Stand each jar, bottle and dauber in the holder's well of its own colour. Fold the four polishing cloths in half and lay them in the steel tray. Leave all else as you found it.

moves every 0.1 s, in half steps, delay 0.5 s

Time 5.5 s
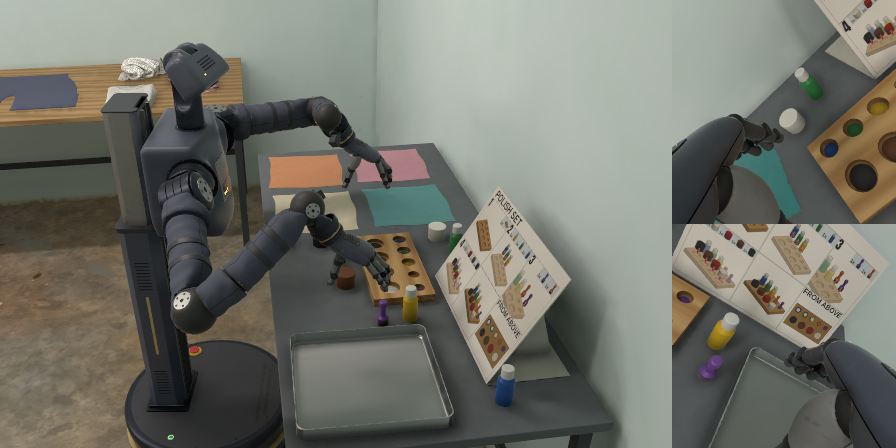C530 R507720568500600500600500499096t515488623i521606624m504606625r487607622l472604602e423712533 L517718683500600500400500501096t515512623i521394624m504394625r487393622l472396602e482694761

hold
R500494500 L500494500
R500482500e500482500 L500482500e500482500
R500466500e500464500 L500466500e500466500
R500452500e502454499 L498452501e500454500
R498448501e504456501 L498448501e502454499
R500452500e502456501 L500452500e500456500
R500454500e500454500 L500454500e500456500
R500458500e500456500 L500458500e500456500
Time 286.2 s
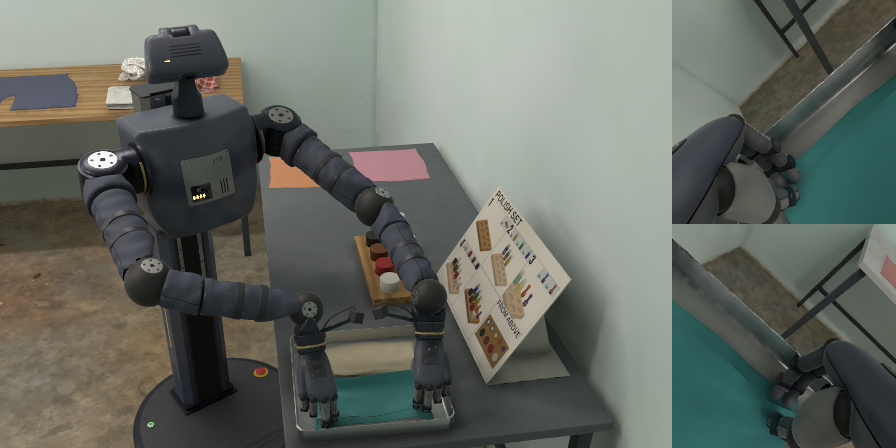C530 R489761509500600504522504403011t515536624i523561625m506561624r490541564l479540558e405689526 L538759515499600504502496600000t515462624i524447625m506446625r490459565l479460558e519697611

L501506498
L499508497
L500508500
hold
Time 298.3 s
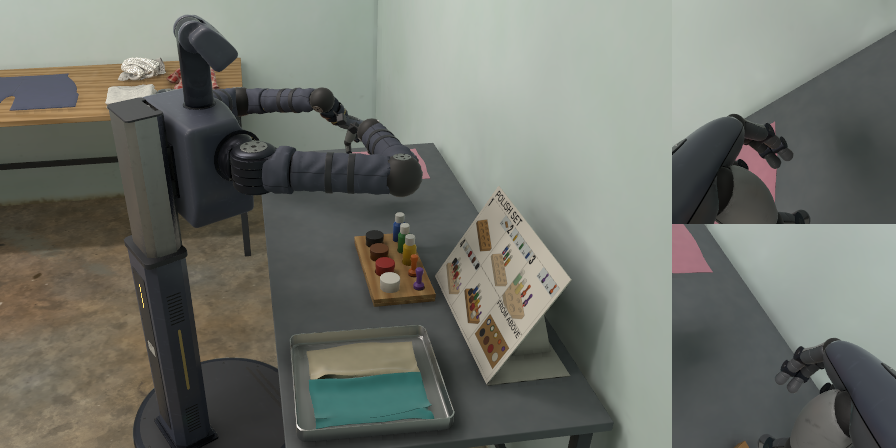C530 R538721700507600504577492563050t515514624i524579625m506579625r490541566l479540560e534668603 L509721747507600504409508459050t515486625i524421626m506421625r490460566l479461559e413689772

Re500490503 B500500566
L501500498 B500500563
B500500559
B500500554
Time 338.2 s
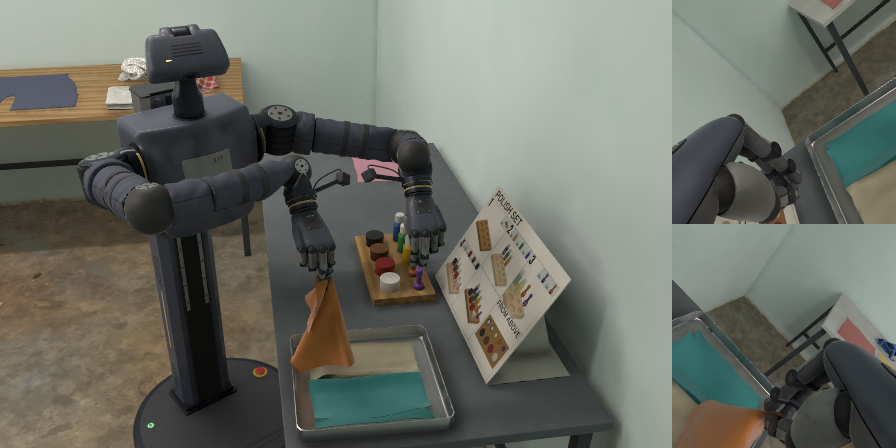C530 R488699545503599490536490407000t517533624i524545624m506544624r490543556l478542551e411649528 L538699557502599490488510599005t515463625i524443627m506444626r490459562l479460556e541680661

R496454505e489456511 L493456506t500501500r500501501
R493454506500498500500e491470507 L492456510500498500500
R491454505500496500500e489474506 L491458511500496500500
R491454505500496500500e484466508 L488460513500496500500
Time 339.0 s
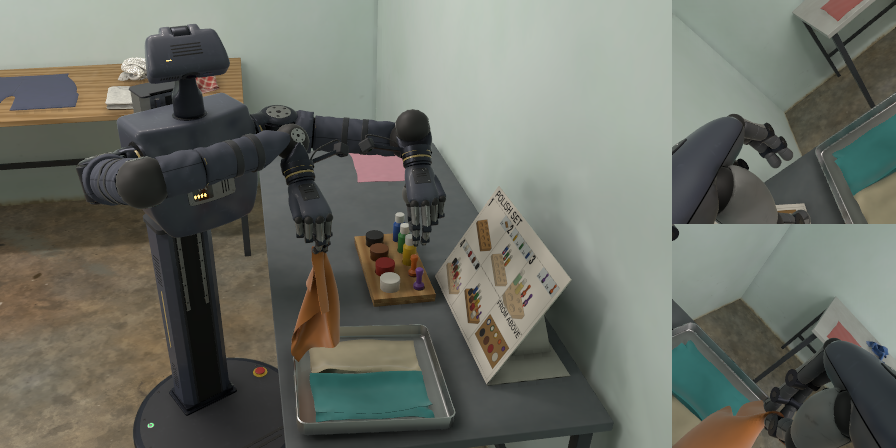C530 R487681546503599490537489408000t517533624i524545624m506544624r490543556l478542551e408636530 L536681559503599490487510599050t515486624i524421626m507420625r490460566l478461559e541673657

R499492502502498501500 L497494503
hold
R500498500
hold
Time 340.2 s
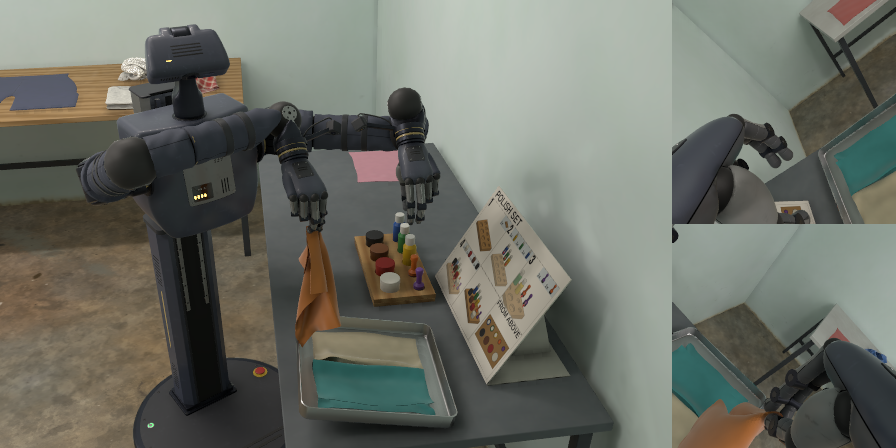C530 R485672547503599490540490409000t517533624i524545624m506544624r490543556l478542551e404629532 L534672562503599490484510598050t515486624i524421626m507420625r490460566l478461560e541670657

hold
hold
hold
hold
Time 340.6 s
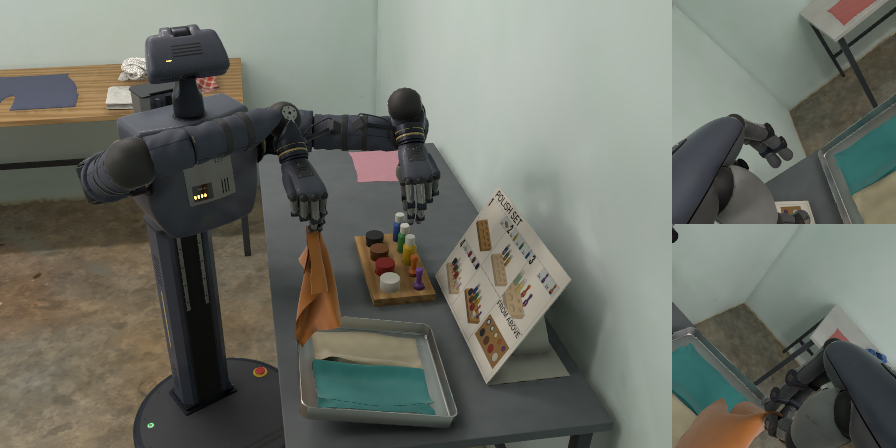C530 R485672547503599490540490409000t517533624i524545624m506544624r490543556l478542551e404629532 L534672562503599490484510598050t515486624i524421626m507420625r490460566l478461560e541670657

R500502500
R502506501
R503512499500502500500
R503516497
R506518496500502500500
R505520498501504498500
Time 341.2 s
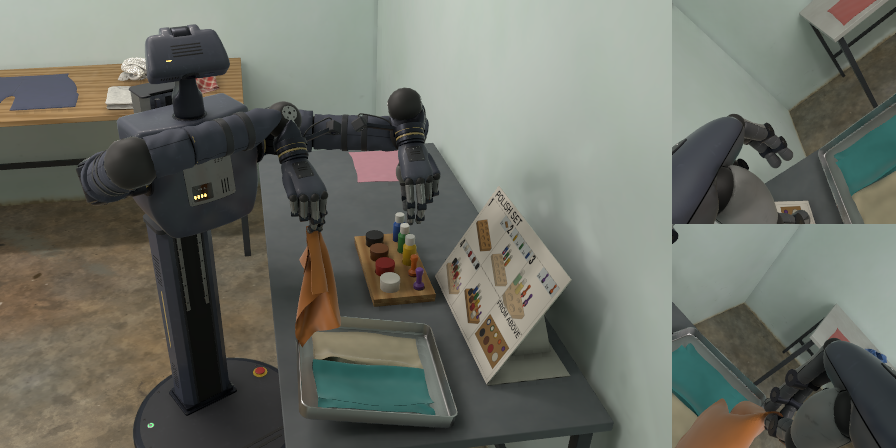C530 R485673547503599490540490409000t517533624i524545624m506544624r490543556l478542551e404630532 L534672562503599490484510598050t515486624i524421626m507420625r490460566l478461560e541670657

R505522498
R505520498498502499500
R503520497
R503522497500502500500
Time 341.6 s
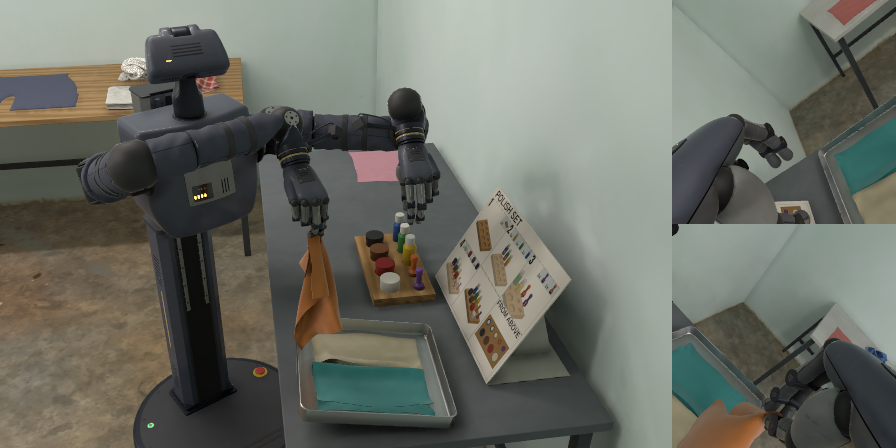C530 R486676546502599490539490408000t517533624i524545624m506544624r490543556l478542551e406631532 L534672562503599490484510598050t515486624i524421626m507420625r490460566l478461560e541670657

R503522497
R503522497500502500500
R503522499
R503522499e504506500
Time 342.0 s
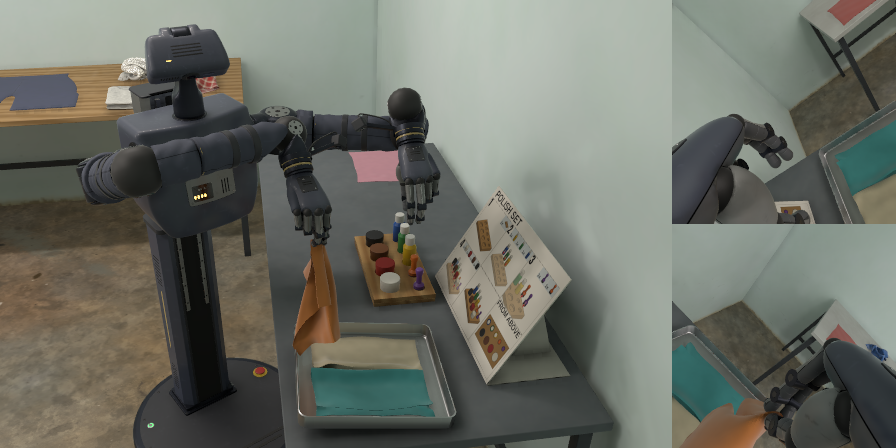C530 R487681546503599490537489408000t517533624i524545624m506544624r490543556l478542551e407634532 L534672562503599490484510598050t515486624i524421626m507420625r490460566l478461559e541670657

R503520499e503504499
R502520501e503508497
R500522500e503510497
R500524500
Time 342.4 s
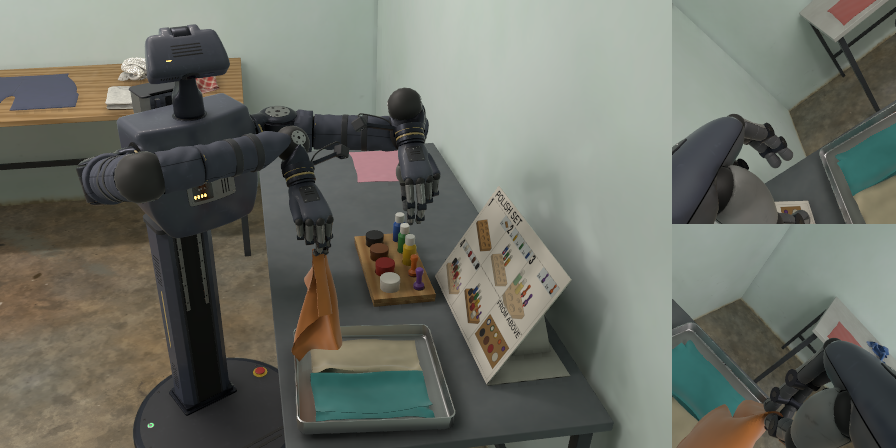C530 R488686545502599490536490407000t517533624i524545624m506544624r490543556l478542551e409636531 L534672562503599490484510598050t515486624i524421626m507420625r490460566l478461559e541670657

R501524498
R500524500
R500524500
R500524500
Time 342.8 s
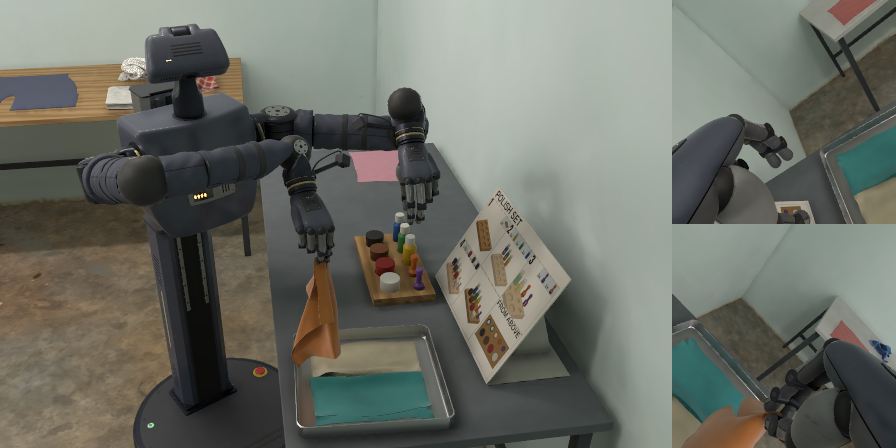C530 R488691545503599490536489407000t517533624i524545624m506544624r490543556l478542551e409638531 L534672562503599490484510598050t515486624i524421626m507420625r490460566l478461560e541670657

R500520500
R500516500
R500512500
R500508500
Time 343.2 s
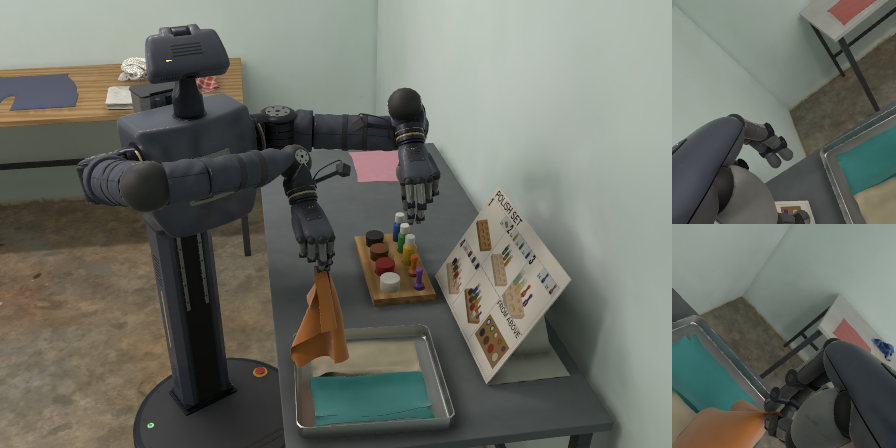C530 R488696545503599490536489407000t517533624i524545624m506544624r490543556l478542551e410641530 L534672562503599490484510598050t515486624i524421626m507420625r490460566l478461560e541670657

R500504500
hold
hold
hold
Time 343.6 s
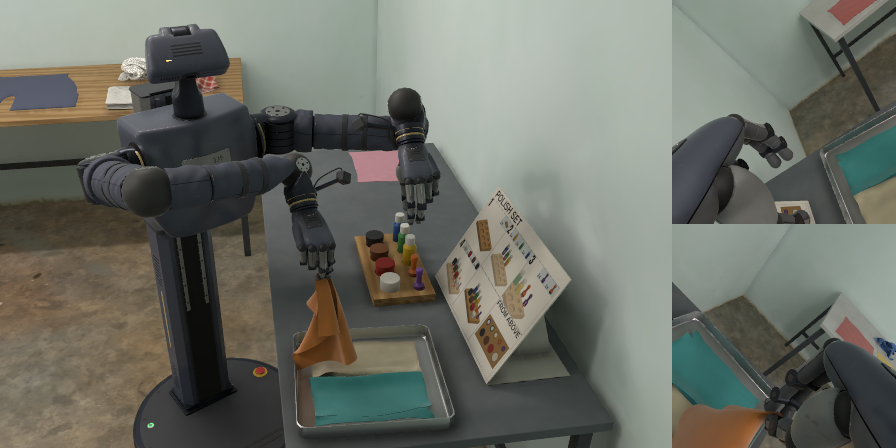C530 R488700545503599490536489407000t517533624i524545624m506544624r490543556l478542551e411643529 L534672562503599490484510598050t515486624i524421626m507420625r490460566l478461560e541670657

hold
hold
hold
hold
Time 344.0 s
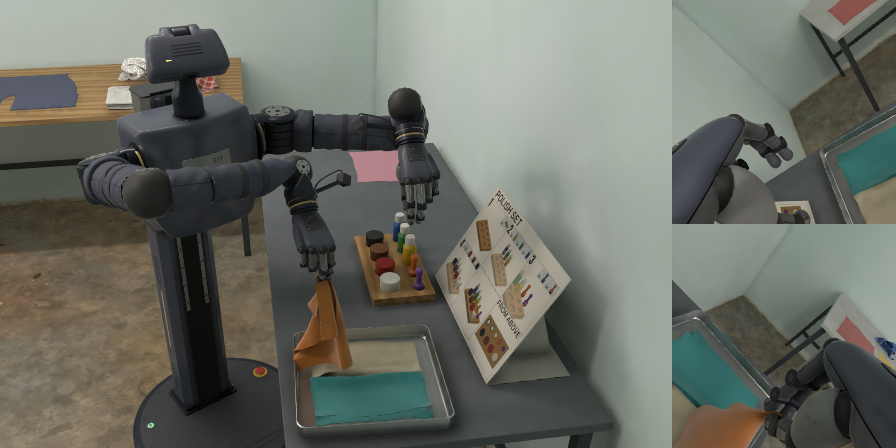C530 R489700545503599490536489407000t517533624i524545624m506544624r490543556l478542551e411643529 L534672562503599490484510598050t515486624i524421626m507420625r490460566l478461560e541670657

hold
hold
hold
hold
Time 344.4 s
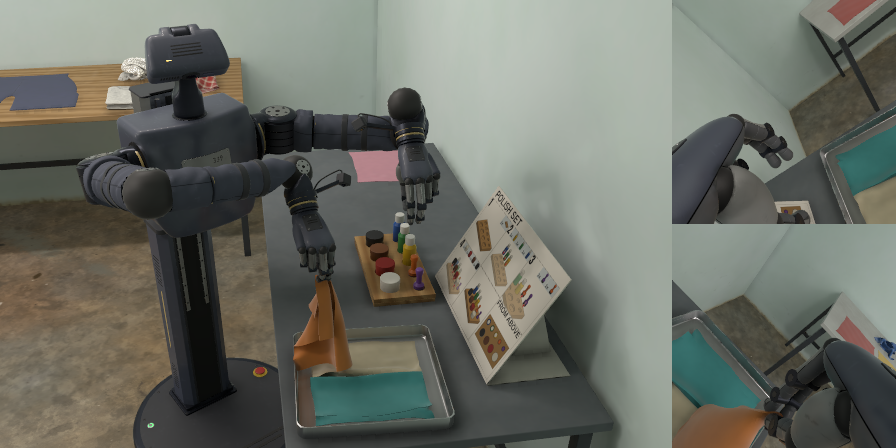C530 R489700545503599490536489407000t517533624i524545624m506544624r490543556l478542551e411643529 L534672562503599490484510598050t515486624i524421626m507420625r490460566l478461559e541670657

hold
hold
hold
hold
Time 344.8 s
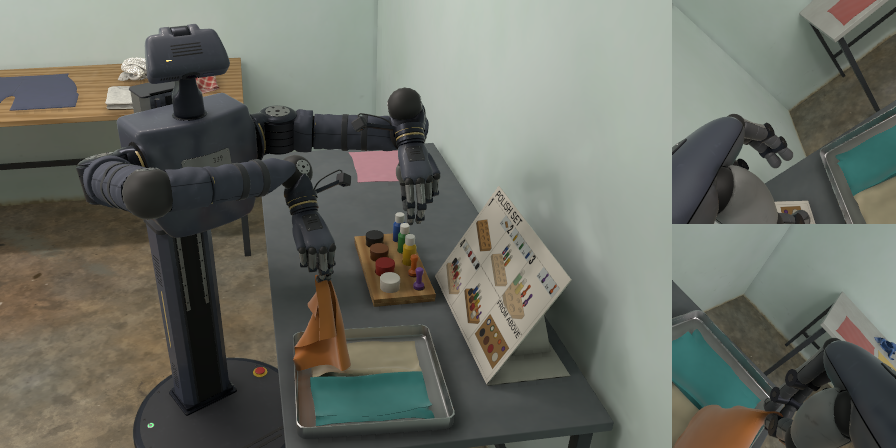C530 R489700545503599490536489407000t517533624i524545624m506544624r490543556l478542551e411643529 L534672562503599490484510598050t515486624i524421626m507420625r490460566l478461559e541670657

hold
hold
hold
hold
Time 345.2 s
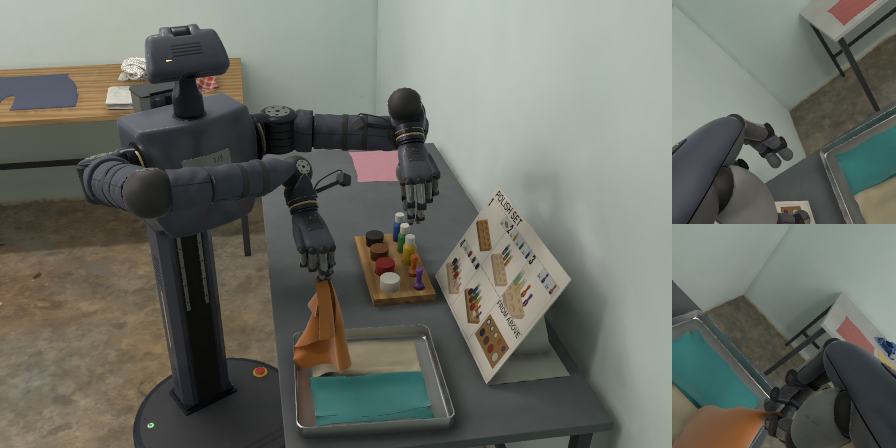C530 R489700545503599490536489407000t517533624i524545624m506544624r490543556l478542551e411643529 L534672562503599490484510598050t515486624i524421626m507420625r490460566l478461559e541670657

hold
hold
hold
hold
hold
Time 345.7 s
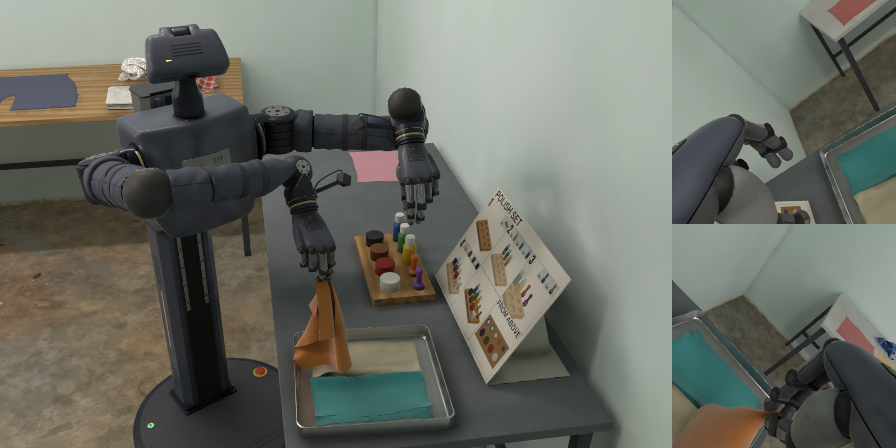C530 R489700545503599490536489407000t517533624i524545624m506544624r490543556l478542551e411643529 L534672562503599490484510598050t515486624i524421626m507420625r490460566l478461559e541670657

hold
hold
hold
R494498500
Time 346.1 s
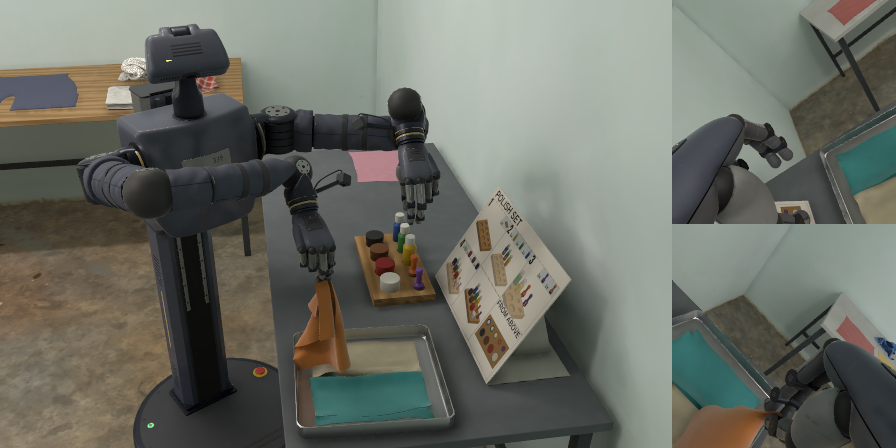C530 R489700545503599490536489407000t517533624i524545624m506544624r490543556l478542551e411643529 L534672562503599490484510598050t515486624i524421626m507420625r490460566l478461560e541670657

R487494499
R480488496503502499500
R476486496
R472486495502502501500
R469486496504502502500e473486491
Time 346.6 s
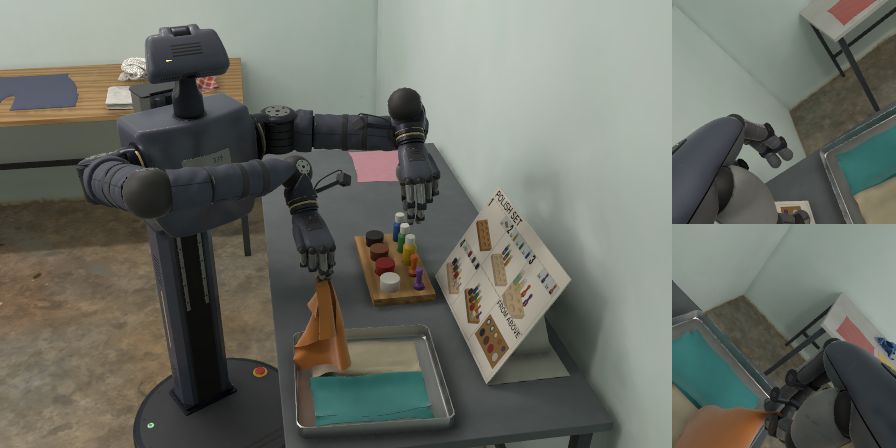C530 R488700545503599490536489407000t517533624i524545624m506544624r490543556l478542551e411643529 L534672562503599490484510598050t515486624i524421626m507420625r490460566l478461560e541670657

R467486495
R466488494504500502500
R466490493504502502500
R464490492
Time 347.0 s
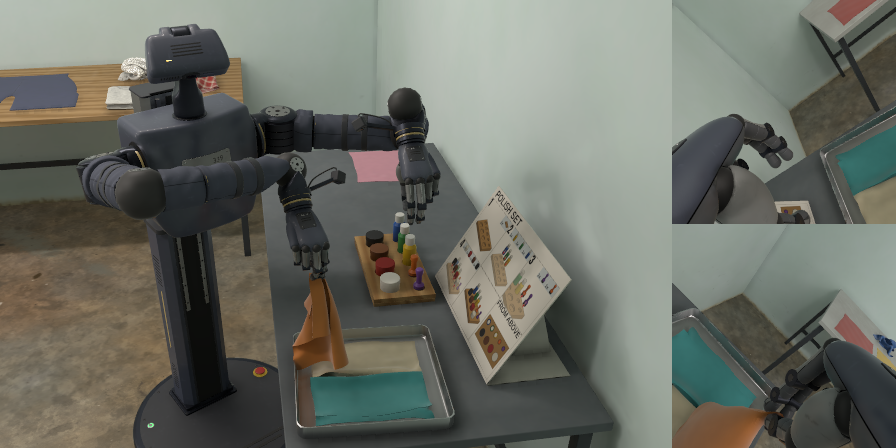C530 R484698544503600491535490407000t517533624i524545624m506544624r490543556l478542551e406642527 L534672562503599490484510598050t515486624i524421626m507420625r490460566l478461560e541670657

R466494494502502501500
R465496496504502502500
R464498494504502502500
R464500494504502502500
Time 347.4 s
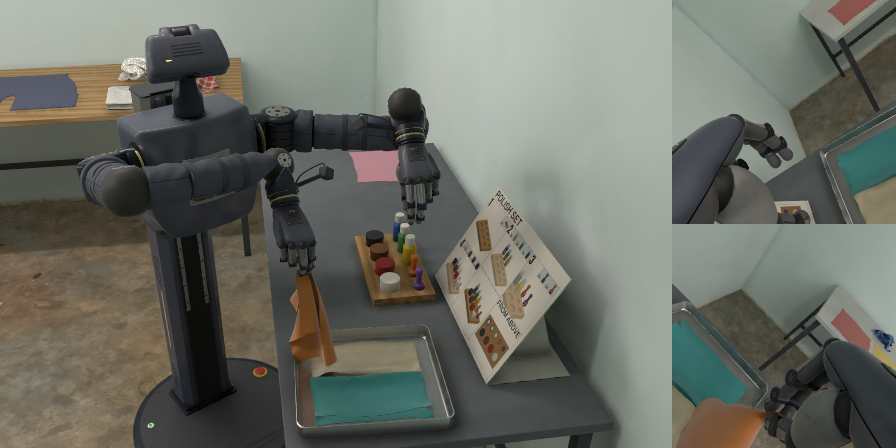C530 R477696543502600493534493406000t517533624i524545624m506544624r490543556l478542551e400640525 L534672562503599490484510598050t515486624i524421626m507420625r490460566l478461559e541670657

R464502494504502502500
R466504494504502502500e465498490
R466504494504502502500
R466504494504502502500
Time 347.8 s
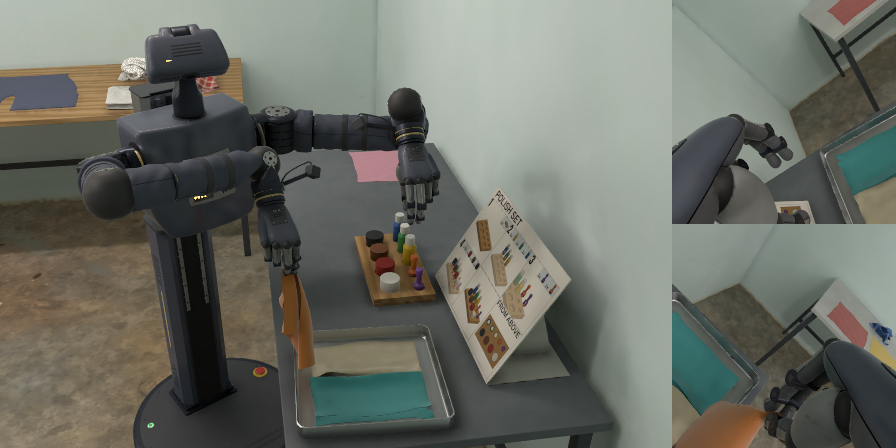C530 R470694542502600495533495406000t517533624i524545624m506544624r490543556l478542551e393640522 L534672562503599490484510598050t515486624i524421626m507420625r490460566l478461559e541670657

R464506494504502502500
R464506494504504502500
R466506494504504502500
R465506496504502502500
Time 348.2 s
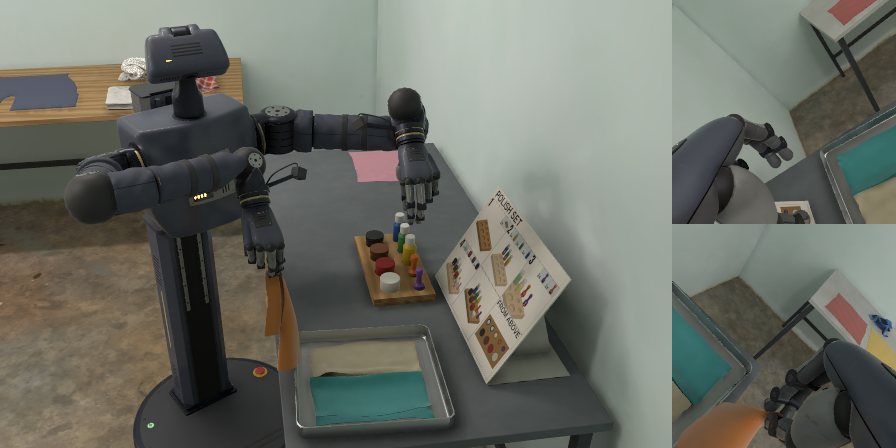C530 R462695540501600498531498405000t517533624i524545624m506544624r490543556l478542551e386640520 L534672562503599490484510598050t515486624i524421626m507420625r490460566l478461559e541670657

R465508496504502502500
R466510494504504502500
R467512495503504499500
R467514495503504499500
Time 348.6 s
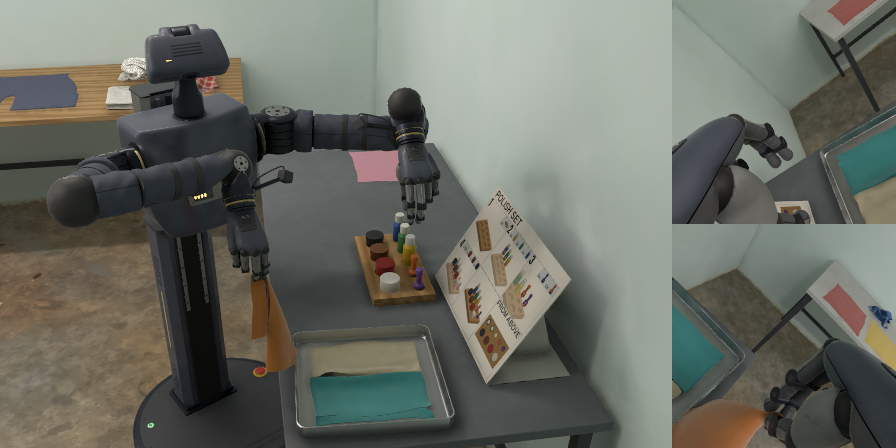C530 R454696539500600500529500404000t517533624i524545624m506544624r490543556l478542551e379642518 L534672562503599490484510598050t515486624i524421626m507420625r490460566l478461560e541670657

R471512497504504502500
R475510498e477502499
R483508499502502501500e482496501
R490506498e487500499
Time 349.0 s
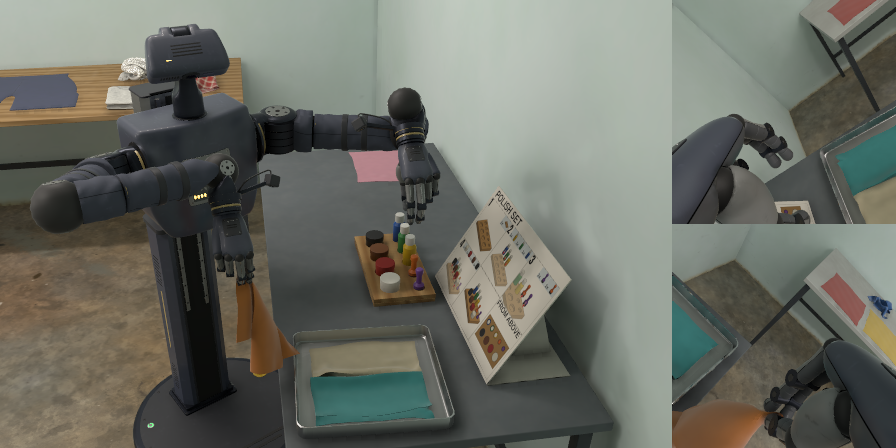C530 R447698538499600503527503404000t517533624i524545624m506544624r490543556l478542551e372644517 L534672562503599490484510598050t515486624i524421626m507420625r490460566l478461559e541670657

R494502498
R498500499
hold
hold
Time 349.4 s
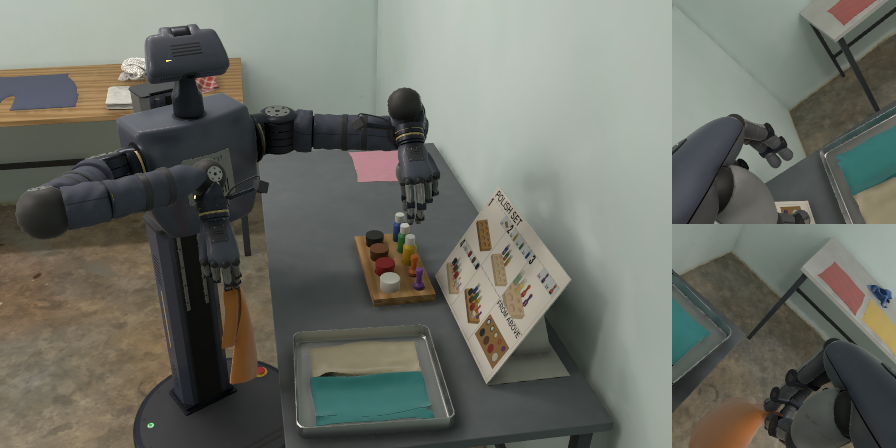C530 R441701538499600505525505403000t517533624i524545624m506544624r490543556l478542551e366645516 L534672562503599490484510598050t515486624i524421626m507420625r490460566l478461560e541670657

hold
hold
hold
hold
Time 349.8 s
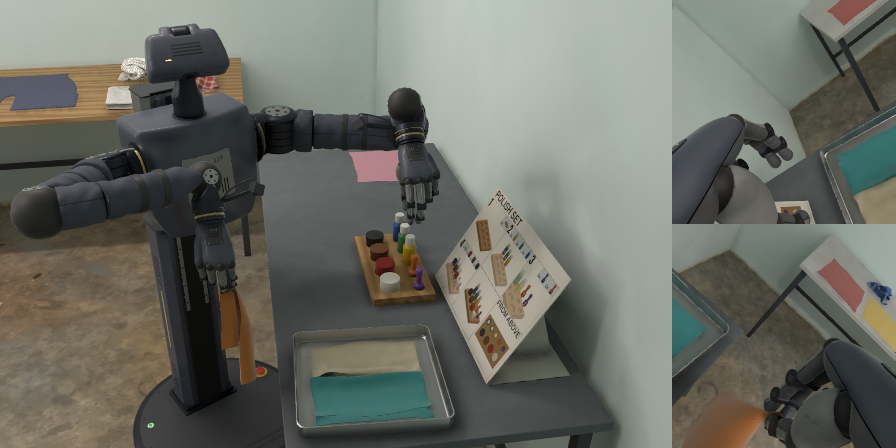C530 R440701537499600505525505403000t517533624i524545624m506544624r490543556l478542551e366645516 L533672562503599490484510598050t515486624i524421626m507420625r490460566l478461560e541670657

hold
hold
hold
hold
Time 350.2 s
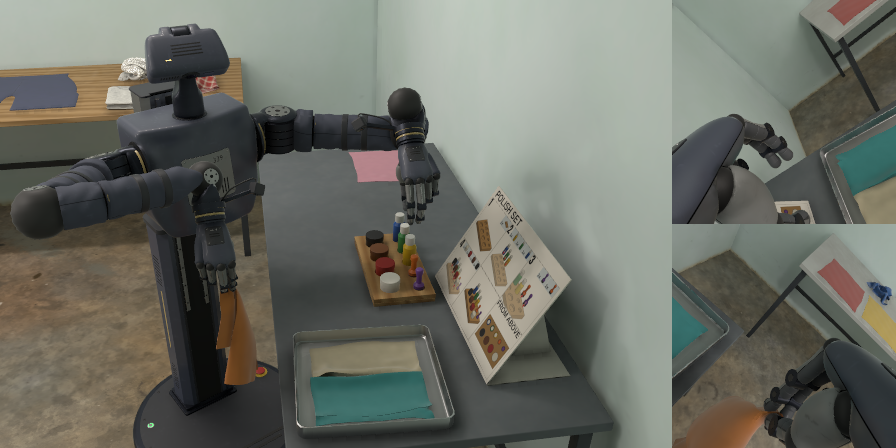C530 R440701537499600505525505403000t517533624i524545624m506544624r490543556l478542551e366645516 L534672562503599490484510598050t515486624i524421626m507420625r490460566l478461559e541670657

hold
hold
hold
hold
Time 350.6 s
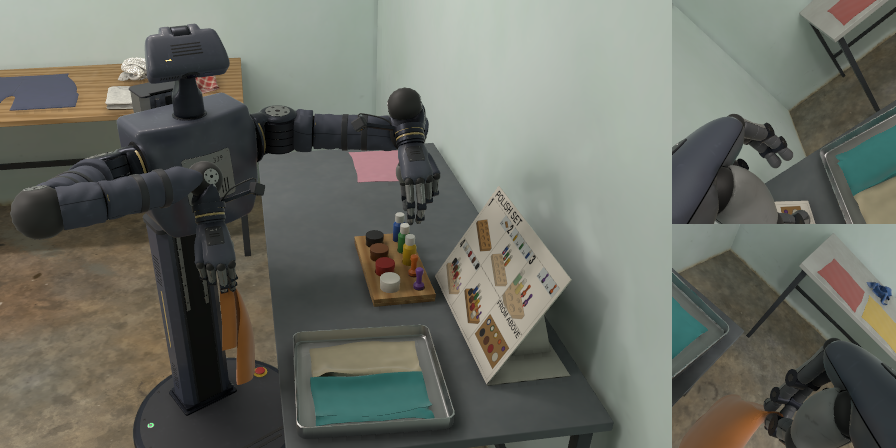C530 R440701537499600505525505403000t517533624i524545624m506544624r490543556l478542551e366645516 L534672562503599490484510598050t515486624i524421626m507420625r490460566l478461560e541670657

hold
hold
hold
hold
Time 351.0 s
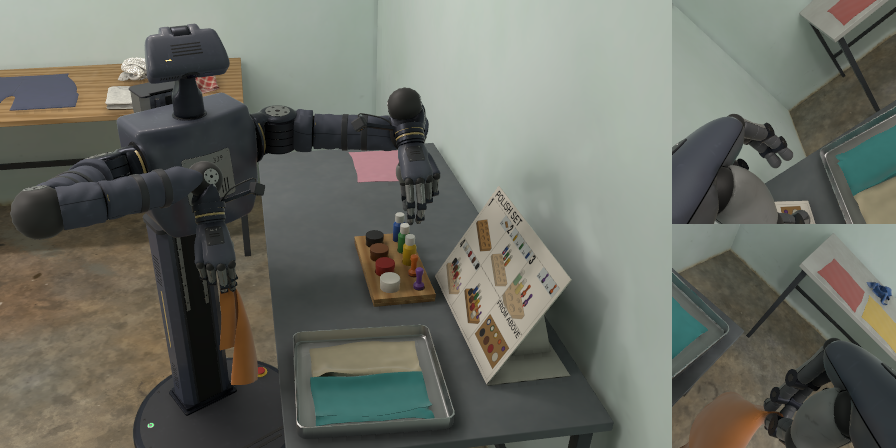C530 R440701537499600505525505403000t517533624i524545624m506544624r490543556l478542551e366645516 L534672562503599490484510598050t515486624i524421626m507420625r490460566l478461559e541670657

hold
hold
hold
hold
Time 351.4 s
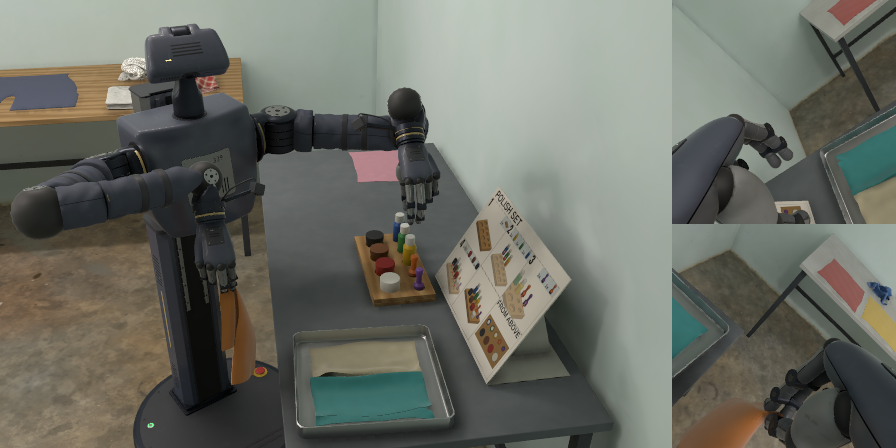C530 R440701537499600505525505403000t517533624i524545624m506544624r490543556l478542551e366645516 L534672562503599490484510598050t515486624i524421626m507420625r490460566l478461560e541670657

hold
hold
hold
hold
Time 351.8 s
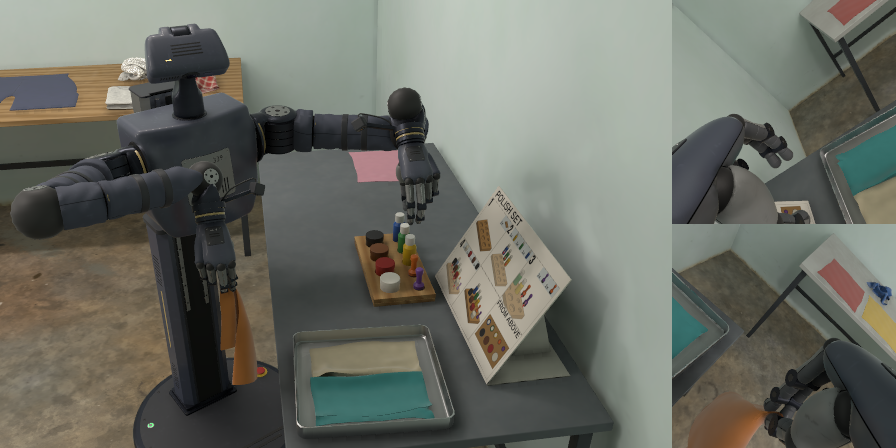C530 R440701537499600505525505403000t517533624i524545624m506544624r490543556l478542551e366645516 L534672562503599490484510598050t515486624i524421626m507420625r490460566l478461560e541670657

hold
hold
hold
hold
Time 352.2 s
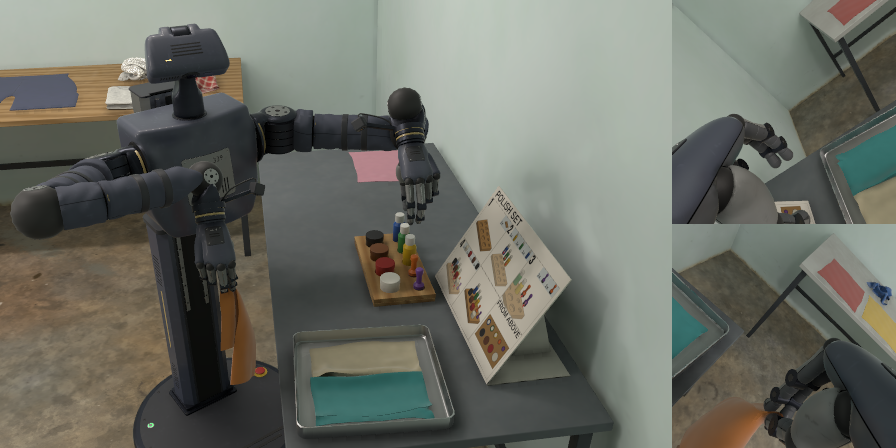C530 R440701537499600505525505403000t517533624i524545624m506544624r490543556l478542551e366645516 L534672562503599490484510598050t515486624i524421626m507420625r490460566l478461559e541670657

hold
hold
hold
hold
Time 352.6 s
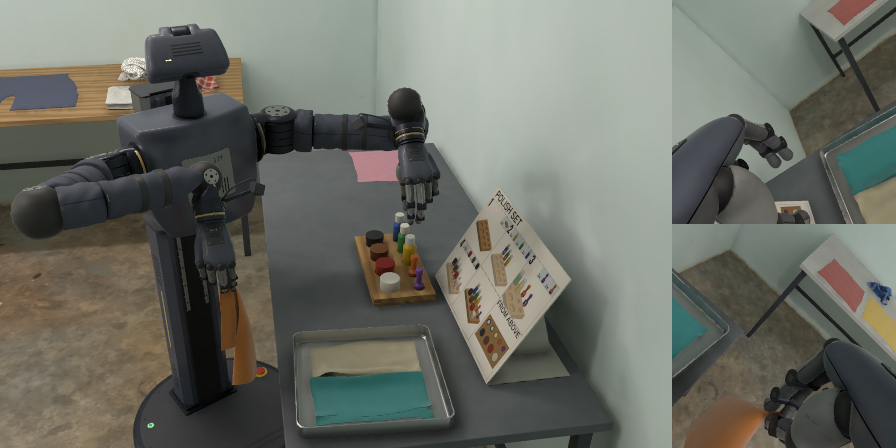C530 R440701537499600505525505403000t517533624i524545624m506544624r490543556l478542551e366645516 L534672562503599490484510598050t515486624i524421626m507420625r490460566l478461560e541670657

hold
hold
hold
hold
